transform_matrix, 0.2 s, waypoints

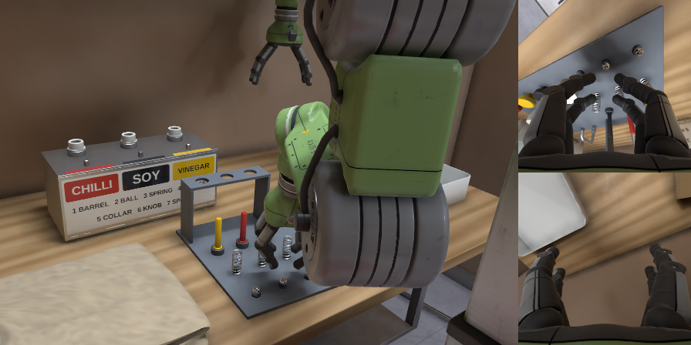R 717 -233 257, 0 0 -100, 39 92 0, 126, tips 18 -74 147, 18 74 147, -18 74 147, -18 -74 147. L 266 85 62, 22 -12 -97, 50 87 0, 26, tips 19 21 147, 18 -21 147, -18 -21 147, -18 21 147. Base. Camera -247 537 501, 74 -55 -39, -57 -82 6
right matrix: -0.922 0.386 -0.001 0.717 0.386 0.922 0.003 -0.233 0.002 0.002 -1.000 0.257; gripper: 0.126; thumb: 0.018 -0.074 0.147; index: 0.018 0.074 0.147; middle: -0.018 0.074 0.147; ring: -0.018 -0.074 0.147
left matrix: -0.838 0.501 0.217 0.266 0.486 0.865 -0.124 0.085 -0.250 0.001 -0.968 0.062; gripper: 0.026; thumb: 0.019 0.021 0.147; index: 0.018 -0.021 0.147; middle: -0.018 -0.021 0.147; ring: -0.018 0.021 0.147
base: 0.000 0.000 0.000

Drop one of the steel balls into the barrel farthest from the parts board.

right matrix: -0.923 0.385 0.002 0.717 0.385 0.923 0.000 -0.233 -0.001 0.001 -1.000 0.258
left matrix: -0.838 0.501 0.217 0.264 0.485 0.865 -0.124 0.086 -0.250 0.001 -0.968 0.030; gripper: 0.015; thumb: 0.019 0.015 0.147; index: 0.018 -0.016 0.147; middle: -0.018 -0.016 0.147; ring: -0.018 0.016 0.147
base: 0.001 0.000 0.000
